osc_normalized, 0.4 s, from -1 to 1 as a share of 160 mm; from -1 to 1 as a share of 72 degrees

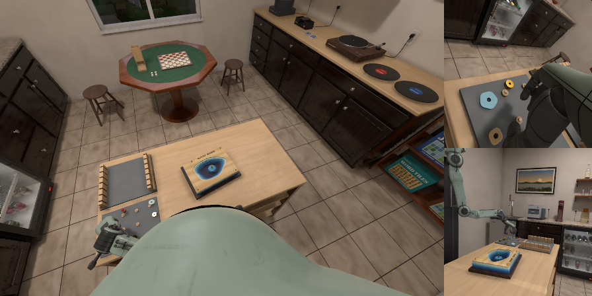R 322 474 53, 1 -1 -100, 67 74 0, 30, tips 22 22 129, 22 90 130, 8 53 90, -13 48 80. Base. Camera 103 -11 954, 59 -9 -80, -15 -99 0

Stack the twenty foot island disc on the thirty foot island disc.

[-0.117, 0.184, -0.055, 0.003, 0.004, 0.020, 0.48, 0.000, 0.000, 0.000, 0.000, 0.000, 0.000, 0.000, 0.000, 0.000, 0.000, 0.000, 0.000, 0.000, 0.000, 0.000]
